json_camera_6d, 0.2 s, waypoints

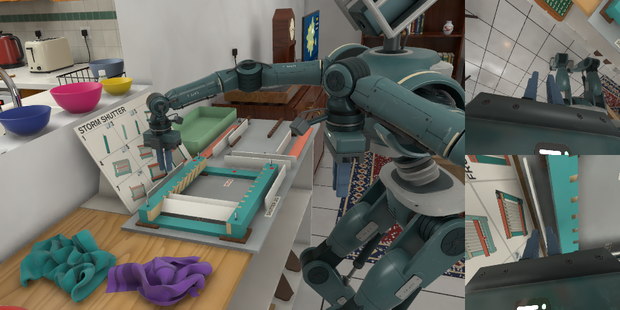R -216 37 1302, 5 92 39, 94 9 -33, 15. L 203 61 761, 5 92 39, 0 -39 92, 18. Base. Camera 616, -5 -92 -39
{"right": {"position": [-0.216, 0.037, 1.302], "rotation": [0.343, -0.386, 0.857, 0.938, 0.092, -0.334], "gripper": 0.015}, "left": {"position": [0.203, 0.061, 0.761], "rotation": [-0.999, 0.048, 0.022, 0.002, -0.392, 0.920], "gripper": 0.018}, "base": [0.000, 0.000, 0.000]}

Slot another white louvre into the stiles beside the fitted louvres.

{"right": {"position": [-0.216, 0.036, 1.302], "rotation": [0.330, -0.389, 0.860, 0.943, 0.096, -0.319], "gripper": 0.015}, "left": {"position": [0.204, 0.060, 0.760], "rotation": [-0.999, 0.050, 0.023, 0.002, -0.392, 0.920], "gripper": 0.018}, "base": [0.000, 0.000, 0.000]}
